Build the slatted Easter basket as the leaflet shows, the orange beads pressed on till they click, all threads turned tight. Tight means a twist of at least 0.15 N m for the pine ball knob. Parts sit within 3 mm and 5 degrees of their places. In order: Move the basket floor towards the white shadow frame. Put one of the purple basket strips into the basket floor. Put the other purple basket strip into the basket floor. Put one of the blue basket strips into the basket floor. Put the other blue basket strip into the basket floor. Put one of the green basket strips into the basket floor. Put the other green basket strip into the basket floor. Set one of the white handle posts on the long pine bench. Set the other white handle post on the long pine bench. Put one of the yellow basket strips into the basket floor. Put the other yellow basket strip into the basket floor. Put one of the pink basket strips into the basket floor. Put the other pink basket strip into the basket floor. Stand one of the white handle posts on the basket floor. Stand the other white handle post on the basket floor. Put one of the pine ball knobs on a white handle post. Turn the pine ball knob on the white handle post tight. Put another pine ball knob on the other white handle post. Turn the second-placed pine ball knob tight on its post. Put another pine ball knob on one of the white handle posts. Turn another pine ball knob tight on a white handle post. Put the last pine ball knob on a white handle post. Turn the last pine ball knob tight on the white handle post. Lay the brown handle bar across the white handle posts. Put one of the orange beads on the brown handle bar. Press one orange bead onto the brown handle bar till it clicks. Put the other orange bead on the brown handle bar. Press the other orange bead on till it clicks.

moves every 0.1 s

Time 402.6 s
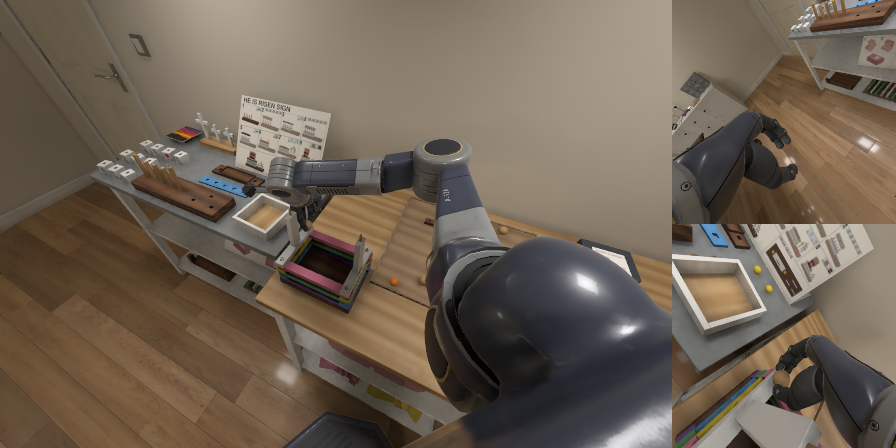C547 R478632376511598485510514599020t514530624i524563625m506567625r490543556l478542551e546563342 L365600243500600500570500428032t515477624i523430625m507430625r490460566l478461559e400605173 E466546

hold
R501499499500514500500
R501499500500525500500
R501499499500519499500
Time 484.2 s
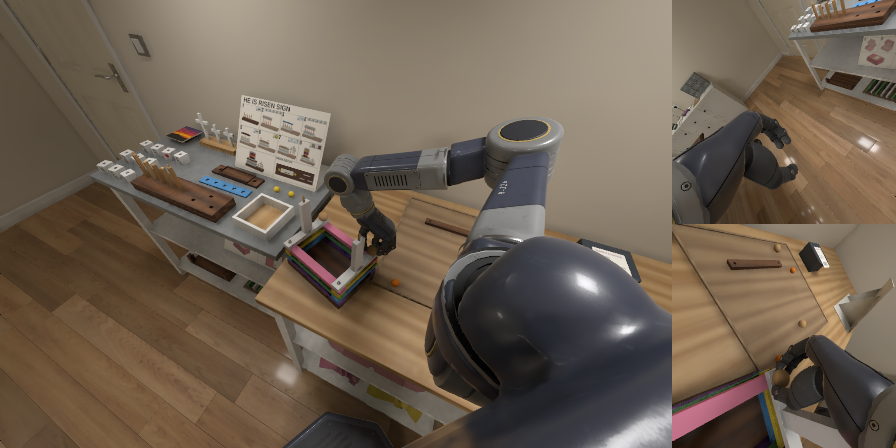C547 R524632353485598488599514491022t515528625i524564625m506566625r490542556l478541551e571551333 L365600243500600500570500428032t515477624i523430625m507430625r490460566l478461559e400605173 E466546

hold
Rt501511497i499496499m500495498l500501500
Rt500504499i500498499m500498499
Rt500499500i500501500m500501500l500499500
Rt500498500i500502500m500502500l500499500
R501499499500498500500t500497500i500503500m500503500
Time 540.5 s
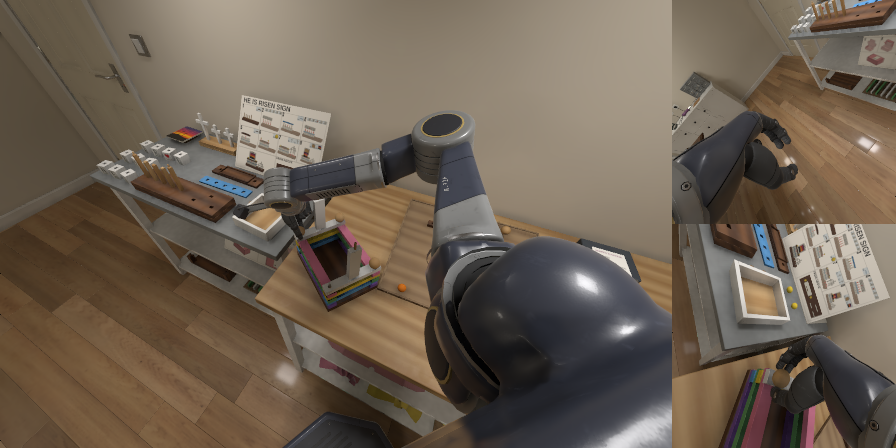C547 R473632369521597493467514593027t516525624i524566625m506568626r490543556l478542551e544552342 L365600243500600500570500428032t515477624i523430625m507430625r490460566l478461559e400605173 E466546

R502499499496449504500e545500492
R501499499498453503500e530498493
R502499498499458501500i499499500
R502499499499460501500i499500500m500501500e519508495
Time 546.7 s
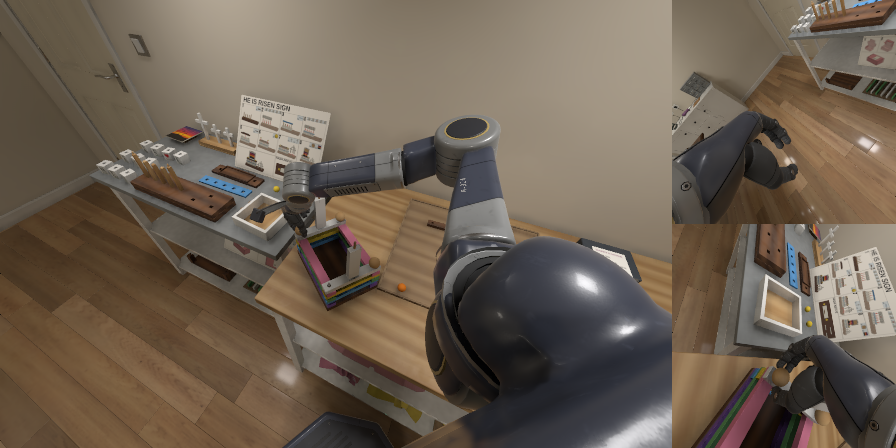C547 R474632369521598497440515578029t515526624i524568625m506570626r490541559l478541553e555554340 L365599243500600500570500428032t515477624i523430625m507430625r490460566l478461559e399605173 E466546

R500498498499458502500r500499504
R501499499500460501500r500499503l500500502e517506495
R502500499500460501500r500500502
R502499500500461501500r500500502l501500502
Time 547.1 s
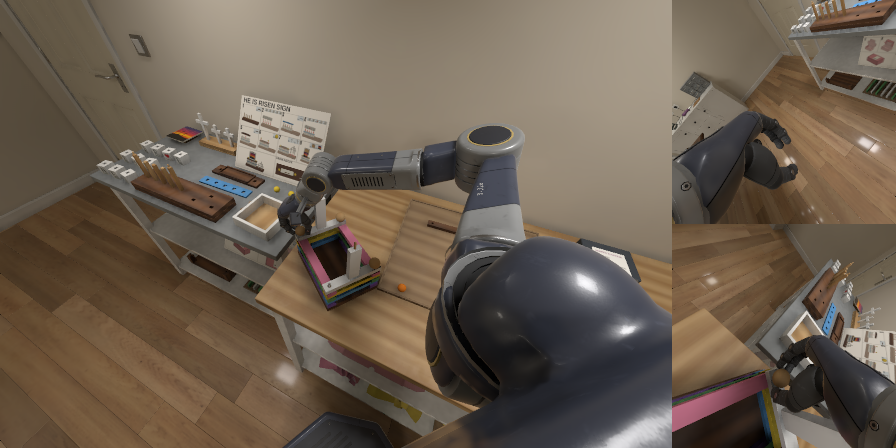C547 R474632369518598509405515528029t515525625i524569625m506569626r490540563l478540556e562557338 L365600243500600500570500428032t515477624i523430625m507430625r490460566l478461559e400605173 E466546

R501499499499460501500
R502499499500458500500r500500502l500500502e496539499
R502500499500456500500l500500502
R503500499500452500500
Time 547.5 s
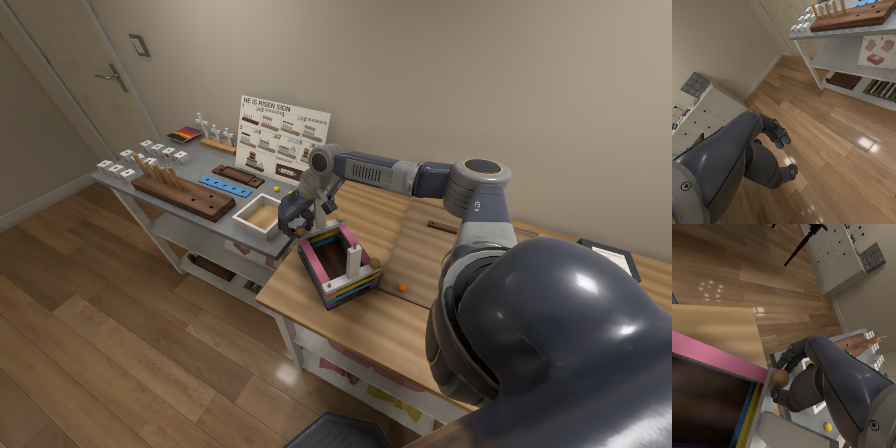C547 R474632369509598517407514467029t515525625i524569625m506569626r490540565l479540558e561571337 L365600243500600500570500428032t515477624i523430625m507430625r490460566l478461559e400605173 E466546

R502499499500448500500
R502500499500447499500e460498510
R502500500500447499500
R502499501501447500500e454486508
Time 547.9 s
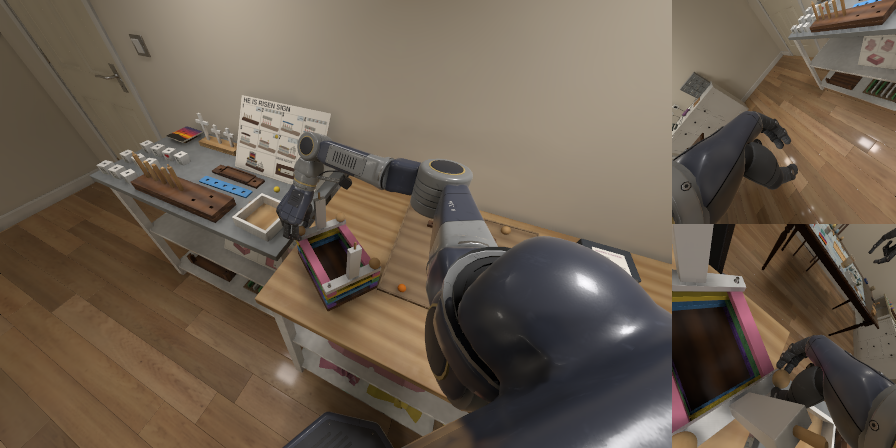C547 R475632369495598518458514410029t515525625i524569625m506569626r490540566l479540559e546572341 L365600243500600500570500428032t515477624i523430625m507430625r490460566l478461559e400605173 E466546

R501499500501456500500
R501498500501477499500
R501500500500493499500
hold
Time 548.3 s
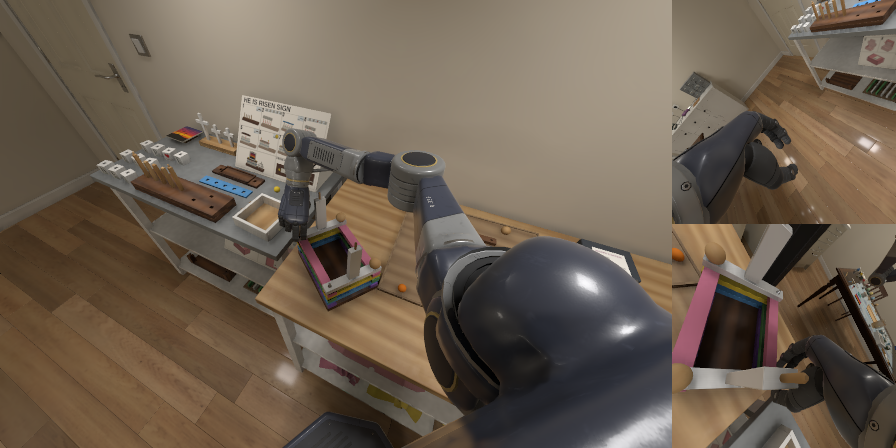C547 R475632369488598514498514401029t515525625i524569625m506569626r490540566l479540559e536569342 L365600243500600500570500428032t515477624i523430625m507430625r490460566l478461559e400605173 E466546

hold
R501499499t500506500i500495500m501494500
hold
R501499499501501500500t500501500i500495500m500494500
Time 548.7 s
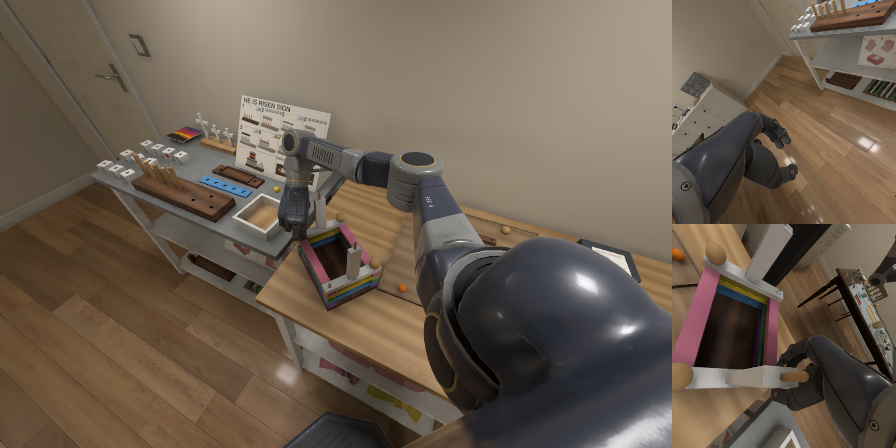C547 R474632369488598514498514401024t515526625i524566625m507565626r490540566l479540559e536569342 L365600243500600500570500428032t515477624i523430625m507430625r490460566l478461559e400605173 E466546

Rt500503499i499499500m500498499
Rt501508498i499498499m500497498r500500499
R501499499500504500500t501513497i499496499m500495498r500500497l500500498
R501499499500522500500t501514496i499495498m499494497
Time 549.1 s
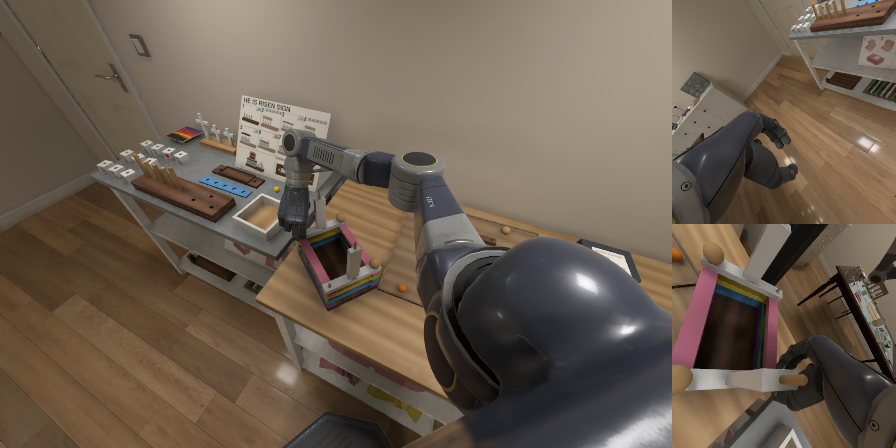C547 R474632369489598515495515401023t515527625i524565625m507565626r490540565l479540559e537569342 L365600243500600500570500428032t515477624i523430625m507430625r490460566l478461559e400605173 E466546

R501499498500541500500r500500497l501500497e532505498
R500499498500550501500i499494499m500493498r500500497
R500499498500552501500t502513497l501501498e540501493
R500499498500553501500r500500497l500500498
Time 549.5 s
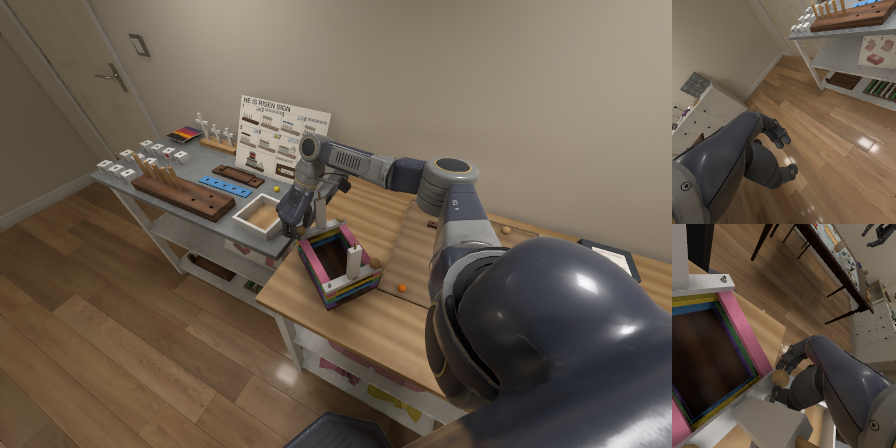C547 R474632369501598519433515428022t514528624i524565626m506565626r491540561l479540556e553571340 L365600243500600500570500428032t515477624i523430625m507430625r490460566l478461559e400605173 E466546

R500499499501552501500e532493492
R500499499501548501500t503513497m499493497r500500497l500500498
R500499499500544501500e514480497
R500499499500542500500t504513497r499501498l500501498
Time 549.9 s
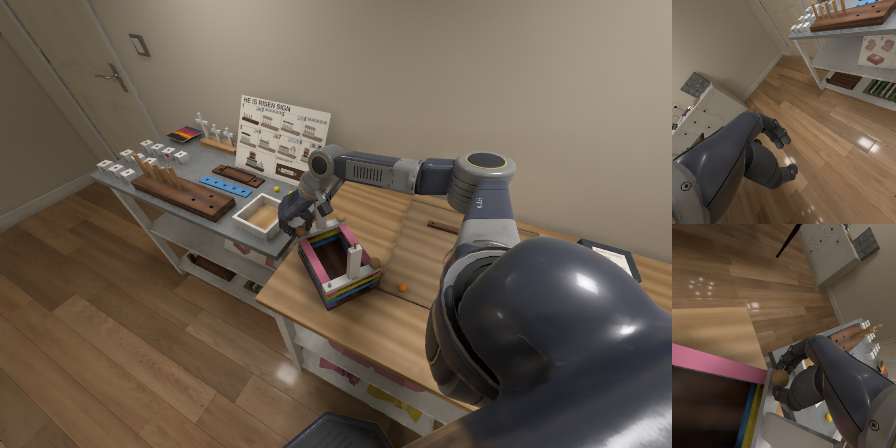C547 R474632369513598514401514492022t513528624i524565626m506565626r491540558l479540553e563565337 L365600243500600500570500428032t515477624i523430625m507430625r490460566l478461559e400605173 E466546

R500499499501541500500
R500499499501539500500e494484502 Le500500501
R500499499500539500500t503512497i499494498r500502499l500501499
R501500500500540499500
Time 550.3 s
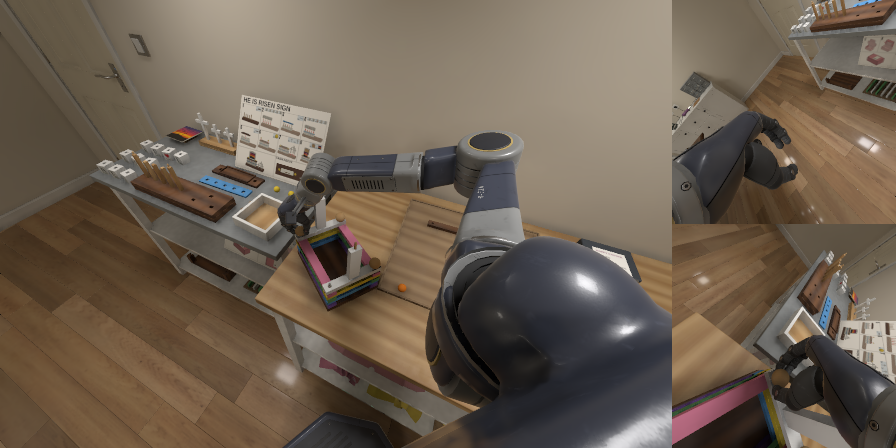C547 R474632369519598504414515549022t514528624i524565626m506565626r490541557l478541552e562558338 L365600243500600500570500428032t515477624i523430625m507430625r490460566l478461559e400605173 E466546

R501500500501542499500
R500500500503547498500e469494508
R500500500505551496500
R500499500506552494500
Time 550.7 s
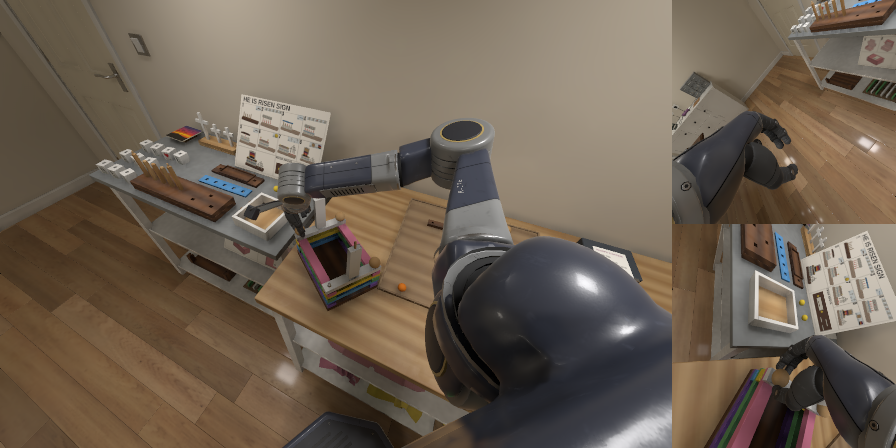C547 R474631369520598493466513593022t515528624i524565626m506565626r490542556l478542551e549555341 L365599243500600500570500428032t515477624i523430625m507430625r490460566l478461559e399604173 E466546

R500500500506552493500e443506505
R500500501505552492500
R500500501503546492500
R500499500502526494500e470507497
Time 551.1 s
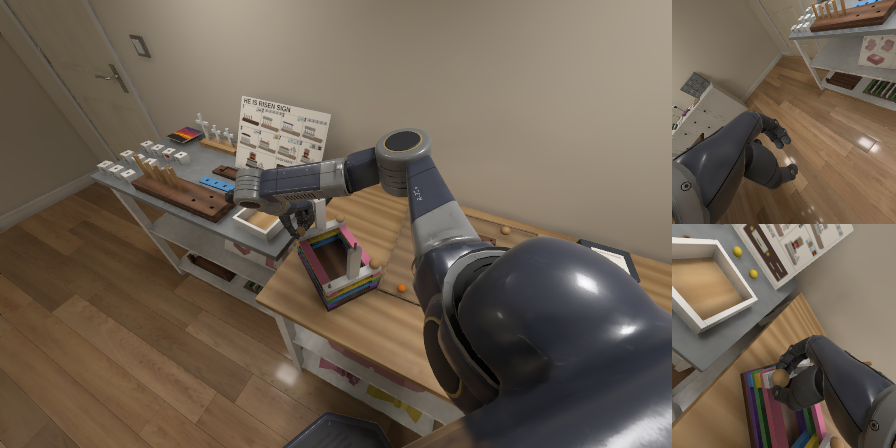C546 R474633369521596483540507591022t514528624i524565625m506565626r490542556l478542551e528561342 L365600243500600500570500428032t515477624i523430625m507430625r490460566l478461559e401605174 E466546

R501499499501508497500
hold
hold
hold
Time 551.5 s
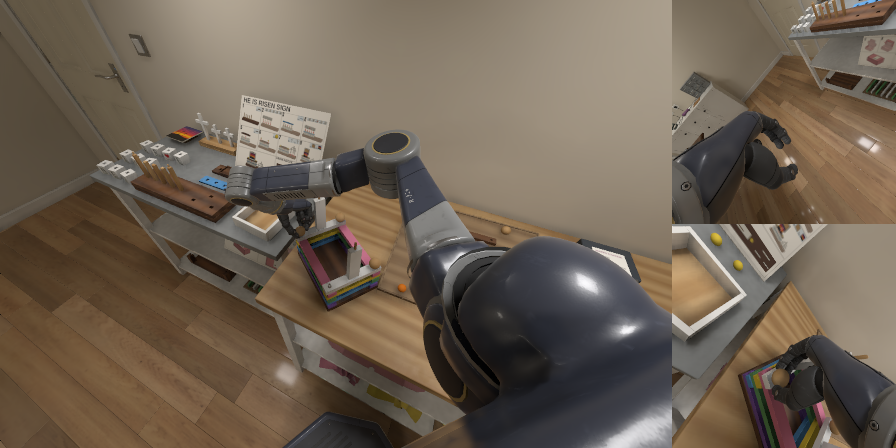C547 R474632369522596483547505588022t514528624i524565625m506566626r490542556l478542551e525560341 L365600243500600500570500428032t515477624i523430625m507430625r490460566l478461559e400605173 E466546

Rt502510497r500501499
Rt501505499i500497499m500497499
R500499499500499500500t500499500i500501500m500501500r500499500
R500499499500495501500t500498500i500502500m500502500r500499500
R501499499499478504500t500497500i500503500m500503500
R502499498498460506500t500497500e538489503
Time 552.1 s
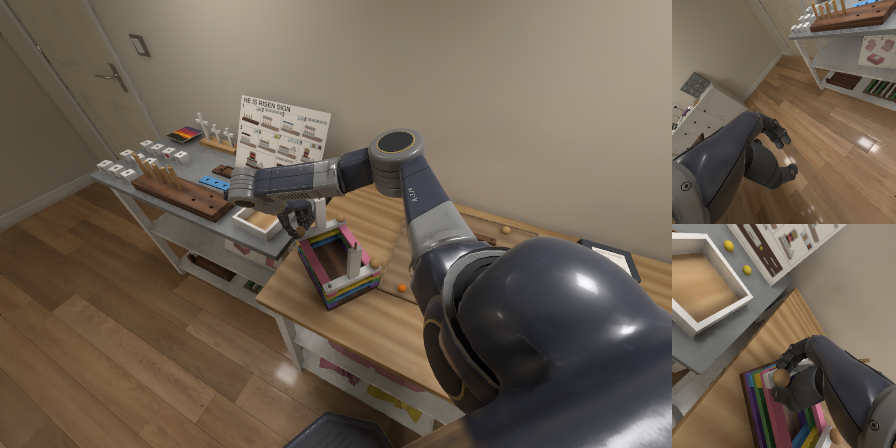C547 R474632369522596485533507594027t514526624i524568626m506568626r490542556l478542551e529560342 L365600243500600500570500428032t515477624i523430625m507430625r490460566l478461559e400605173 E466546

R502499498496451507500i500502500
R503499498495449507500m500501499r500500501l500500501e551494497
R503500498495448506500r500499504l501498502
R502500498495448504500t501500500m500500499l501498503e544499491
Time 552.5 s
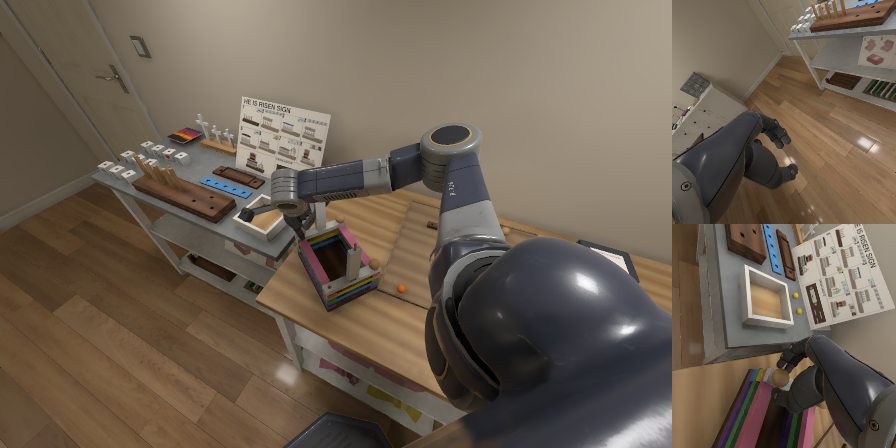C546 R474633369521598495458514590031t514524624i524570626m506570626r490541557l478541552e551557341 L365601243500600500570500428032t515477624i523430625m507430625r490460566l478461559e401606173 E466546

R502500499497453502500i500499500r500499507l500499502e530496492
R501498499499458501500l500499502
R501498499500460501500e516504495
R502500499500461501500r500500502l500500502
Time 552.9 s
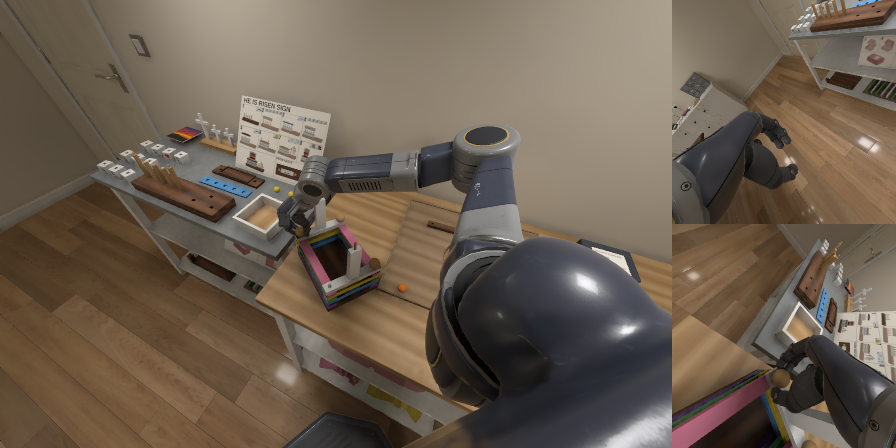C547 R474632368519598506411515543030t515524624i524569626m506570625r490540564l478539555e561556338 L365600243500600500570500428032t515477624i523430625m507430625r490460566l478461559e400605173 E466546

R503499500500461501500r500500502l500500502
R503500499499460500500
R502500499500458500500l500500502e494536500
R502500499500456500500
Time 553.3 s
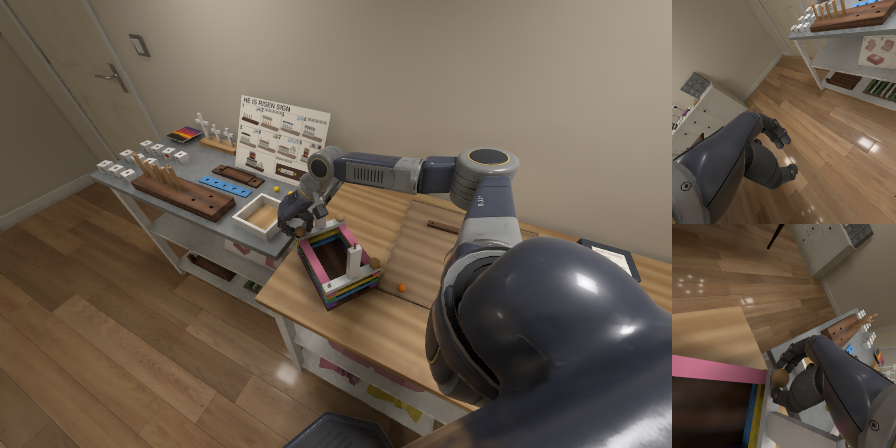C547 R474632369512598515402514485030t515524624i524569626m506570625r490540566l478539557e563568337 L365600243500600500570500428032t515477624i523430625m507430625r490460566l478461559e400605173 E466546

R503501499500452500500l501500502
R502500500500449500500
R502500500500448499500
R502499500500447499500l500500501e456496509
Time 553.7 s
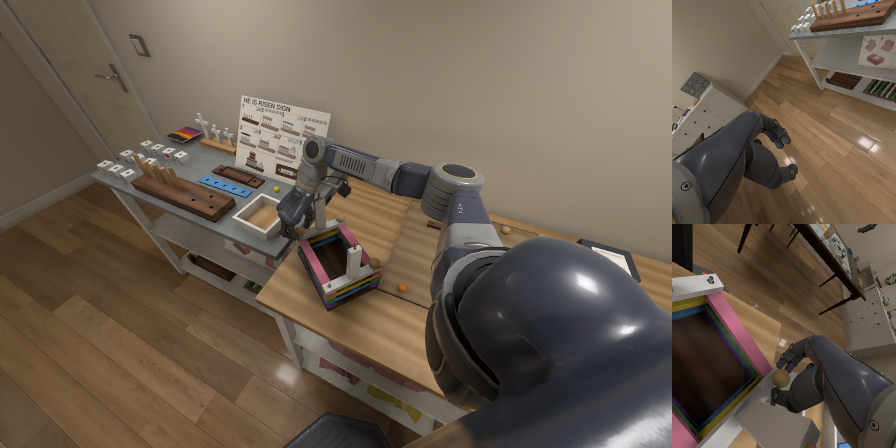C547 R474632369499598519439514422030t515524624i524569626m506570625r490540566l479539559e551574340 L365600243500600500570500428032t515477624i523430625m507430625r490460566l478461559e400605173 E466546

R502499500500447499500e454485508
R502499501501454500500
R501499501501474500500
R501499499
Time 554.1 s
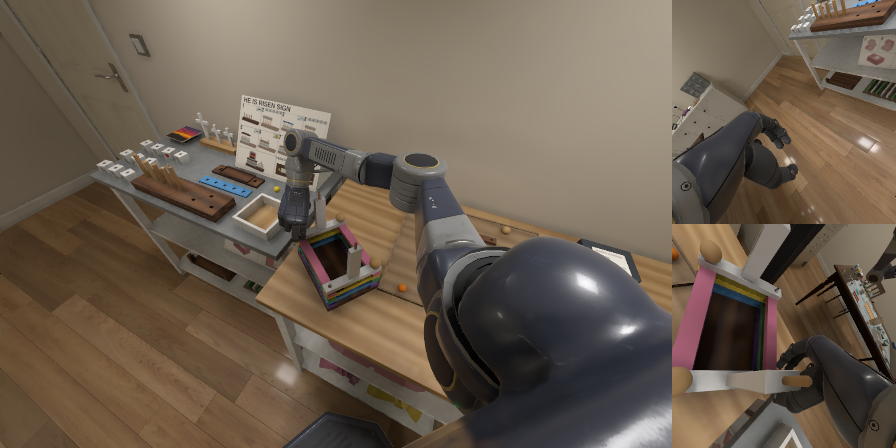C547 R475632369487598514496514401030t515524624i524569626m506570625r490540566l479539560e537570342 L365600243500600500570500428032t515477624i523430625m507430625r490460566l478461559e400605173 E466546

R502499499500499499500
hold
R501500500
R501500500501500500500t500505500i500494500m500495500
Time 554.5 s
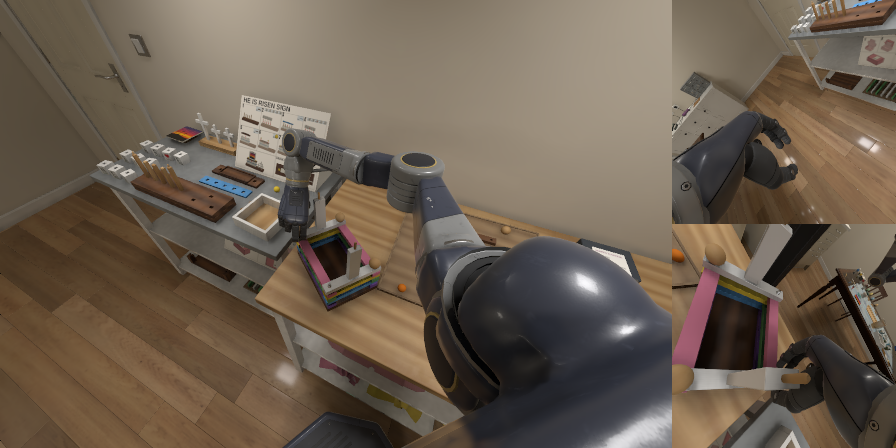C547 R474632369488598514497514401030t515524624i524569626m506570625r490540566l479539560e536570342 L365600243500600500570500428032t515477624i523430625m507430625r490460566l478461559e400605173 E466546

R500500500
Ri500494500m500495500
Rt500501499i499498499m500499499
Rt500506499i499496499m500497499r500500499l500500499
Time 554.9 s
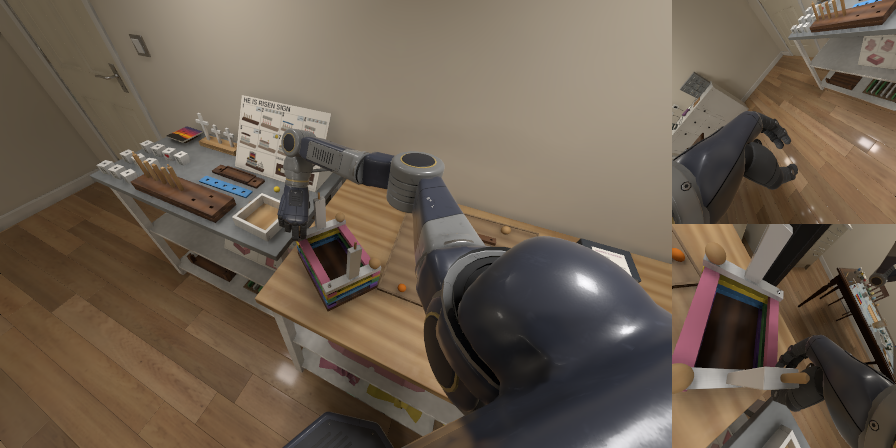C547 R474632369488598515498515401024t515526625i524565626m506566626r490540566l479539560e536570342 L365600243500600500570500428032t515477624i523430625m507430625r490460566l478461559e400605173 E466546

Rt501511497i499495498m500496498r500500497l500500497
R500500500500507500500t501512497i499494498m500495498l501500497
R500500499500527501500i499493498m500494498r500500497e522501499
R500499498501544501500r500500497l501501498
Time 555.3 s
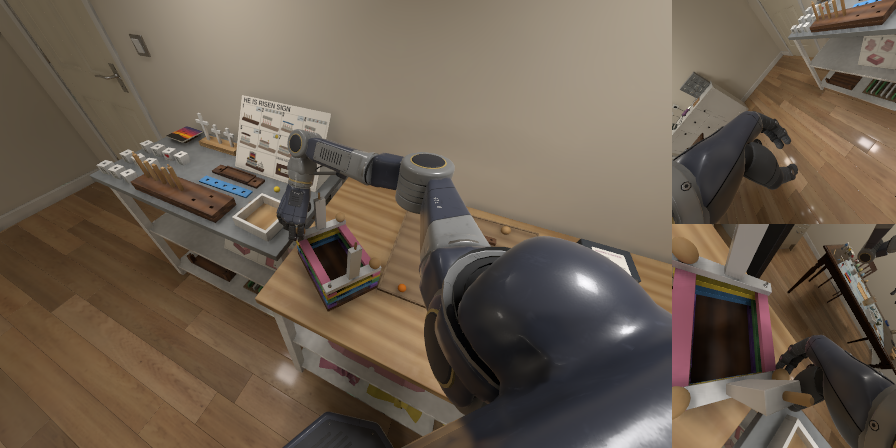C547 R474632369492598518471515406023t515528624i524565625m506567625r491540563l479539557e541570342 L365600243500600500570500428032t515477624i523430625m507430625r490460566l478461559e400605173 E466546

R500499499500551501500l500500498
R499499499500552501500r500500497l500500498e539504492
R499499500500552500500r500500497l500500498
R499499500500552500500e530492492
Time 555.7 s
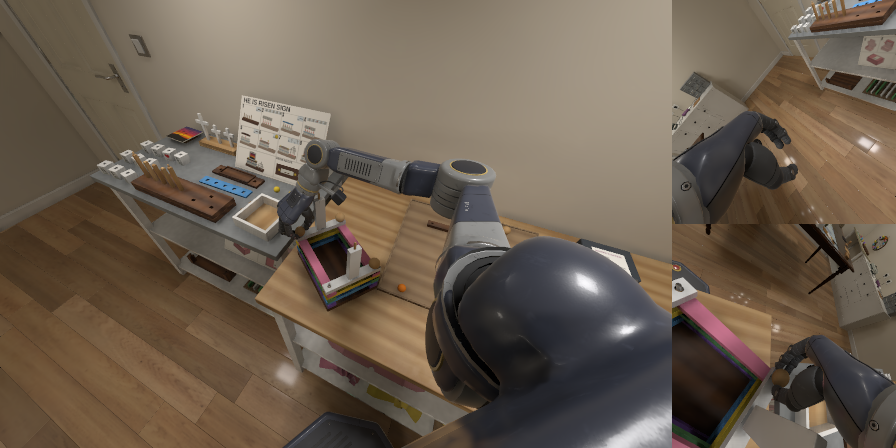C547 R474632369508598518413516454023t515528624i524565625m506566625r491540559l479540554e557572339 L365600243500600500570500428032t515477624i523430625m507430625r490460566l478461559e400605174 E466546

R499499500501549501500r499501497l500501498
R499499500501545501500e514480497
R499499500500542501500
R500500500500540501500r500501499l500501499
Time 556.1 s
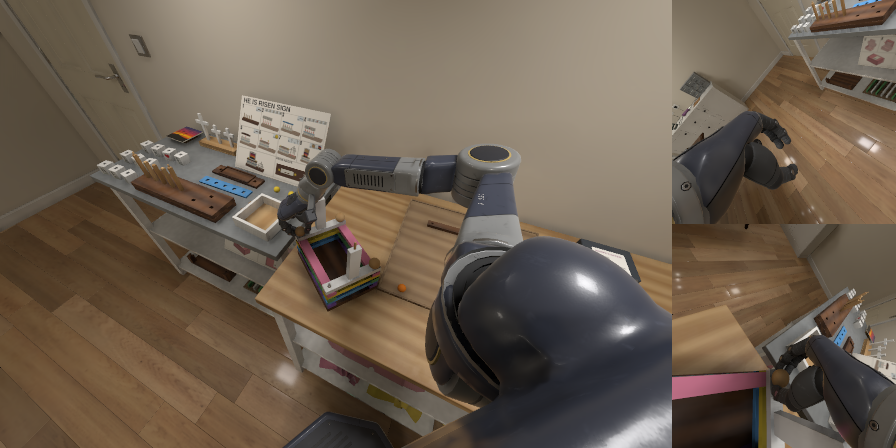C547 R474632369517598511403515518023t515528624i524564625m506566625r490541557l478541552e563564337 L365600243500600500570500428032t515477624i523430625m507430625r490460566l478461559e400605174 E466546

R500500500500540501500
R500499500500541500500
R500499501500542500500r500502499
R500500501501545499500
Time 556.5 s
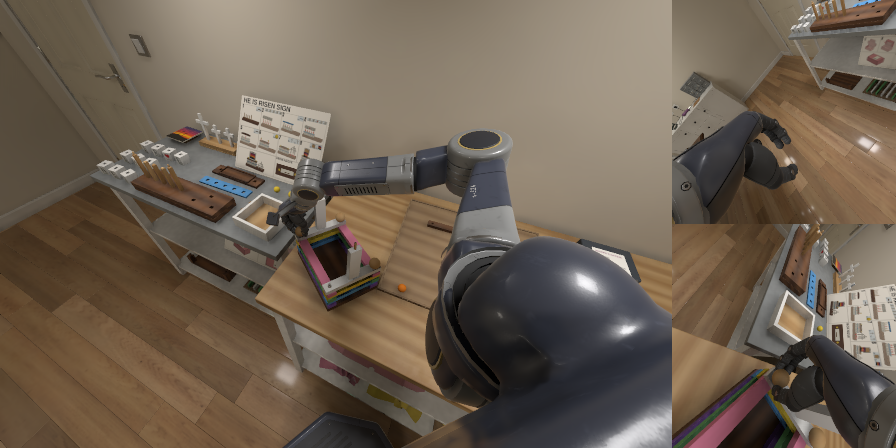C547 R474632369520598499432515572023t515528624i524564625m506566625r490542556l478542551e559558339 L365600243500600500570500428032t515477624i523430625m507430625r490460566l478461559e400605173 E466546

R500500500503549498500
R500500500505552497500e455501509
R500500501506552495500 Le499499499
R500500501505552493500e443506503
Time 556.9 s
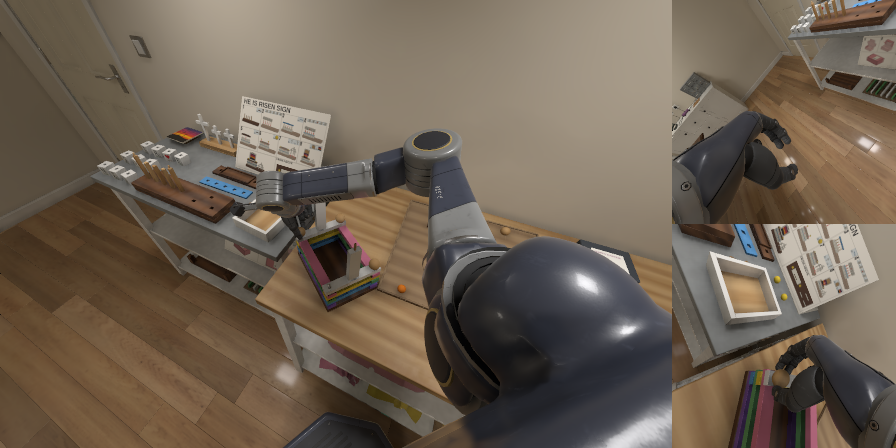C546 R473633369521597490503510599022t514528624i524564625m506566625r490543556l478542551e541559342 L365600243500600500570500428032t515477624i523430625m507430625r490460566l478461559e401605173 E466546

R500500501503553492500
R500500500502539494500
R501500499501517497500
hold
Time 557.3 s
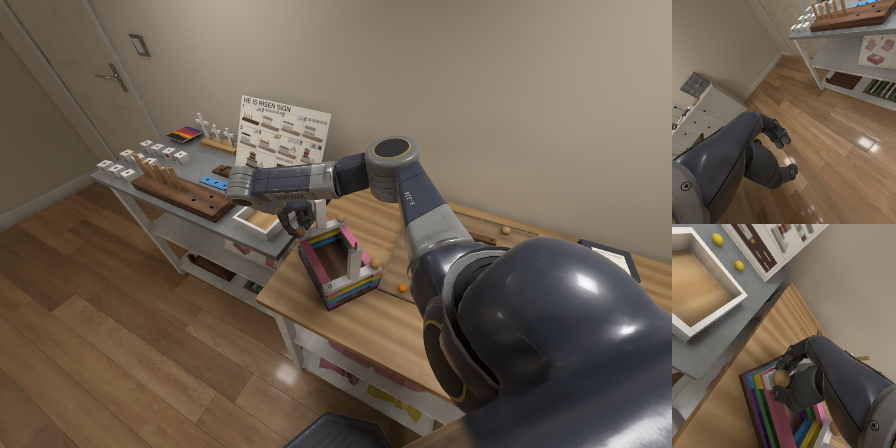C547 R474633369522596482547506588022t514528624i524564625m506567626r490543556l478542551e526563341 L365600243500600500570500428032t515477624i523430625m507430625r490460566l478461559e401605173 E466546

hold
Rt503509499i499495499
Rt501504499i499498499m500497499
Rt499500500i500500499m500501500
R501500499500499500500t499498500i500501500m500502500
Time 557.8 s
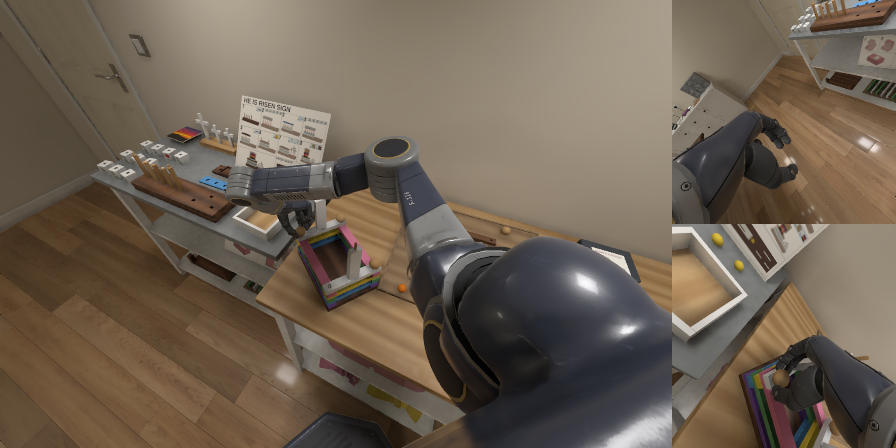C547 R474633369522596482546506588024t515528624i524565625m506568626r490543556l478542551e525563341 L365600243500600500570500428032t515477624i523430625m507430625r490460566l478461559e401605173 E466546

R501500499500496501500t499497500i500502500m500502500
R501499499499478503500e519491503
R501499498498459506500t500499500m500501500
R503499497496451507500i500503500r500499502l500499501e550491501
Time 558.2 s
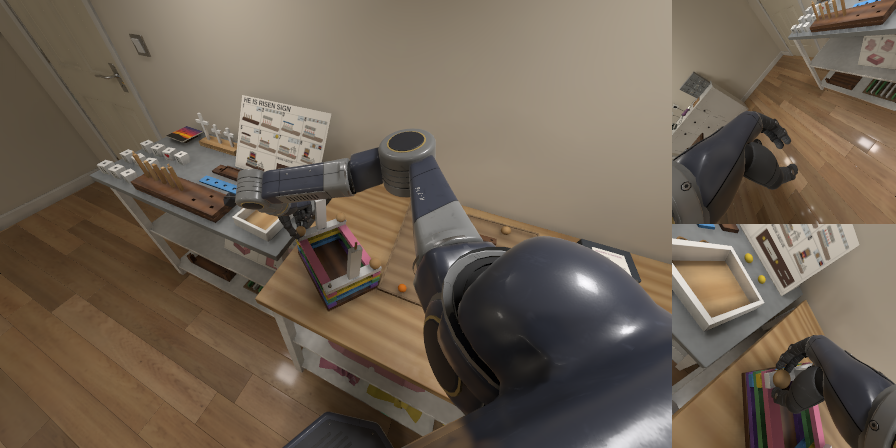C547 R474632369523597488515509598028t514525624i524567625m506570626r490543556l478542551e534560342 L365600243500600500570500428032t515477624i523430625m507430625r490460566l478461559e401605173 E466546

R503499498494449507500t501500500r500498504
R502499498494448506500r500499504l501497503e550497493
R502500498495448504500m500499500r500500504l501498503
R501499499497452503500r500500504l501499505e531497492
